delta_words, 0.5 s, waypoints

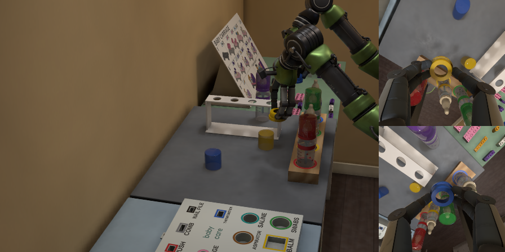R 310 622 1576, -2 100 -2, 90 3 44, 36, tips 0 -27 145, 12 27 147, -12 26 146. L 224 644 1361, -15 99 -2, -23 -2 97, 37, tips 0 27 145, 12 -27 146, -12 -27 146. Base. Camera 831, -2 45 89, 100 5 0

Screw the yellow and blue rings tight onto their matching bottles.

R right 75 up 1 away 24 cw 3 close 15t500511497i500491498m500491498 L right 103 up 33 away 43 tipaway 0 close 15t500490497i500507498m500508498 B500500500
